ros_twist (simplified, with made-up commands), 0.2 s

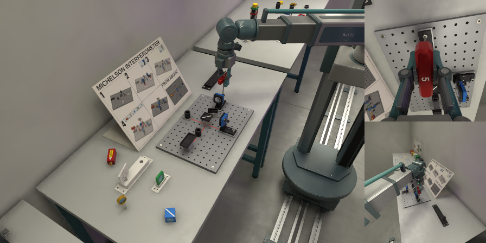R 433 -501 132, 0 0 -100, 12 99 0, 15. Base. Camera 1318 -129 800, -61 -41 -68, -51 86 -6

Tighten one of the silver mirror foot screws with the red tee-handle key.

twist: {linear: {x: 0.000, y: 0.002, z: 0.007}, angular: {x: -0.02, y: 0.01, z: -1.59}}
gripper: {position: 0.000}
cmd_vel: {linear: {x: 0.000, y: 0.000}, angular: {z: 0.00}}
